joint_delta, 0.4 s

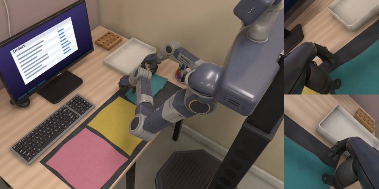R joints -21 17 27 80 5 -60 -16, 549 -171 760, -1 6 -100, 99 13 0, 40, tips 15 19 124, 24 74 125, 6 74 125, -10 41 65, -21 40 58. L joints 21 38 -76 75 10 -59 55, 543 22 761, 0 -6 -100, -100 7 0, 39, tips 15 -20 124, 24 -74 125, 6 -74 125, -10 -40 65, -21 -40 57. Torso joints 590. Base. Camera -96 795 1843, 39 -54 -74, -79 -62 4

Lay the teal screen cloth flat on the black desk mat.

R501502497557496441508505t500498500i500502500m500502500r500499501l500499501 L521514496560517447493506t500502500i500497500m500497500r500500501l500501502
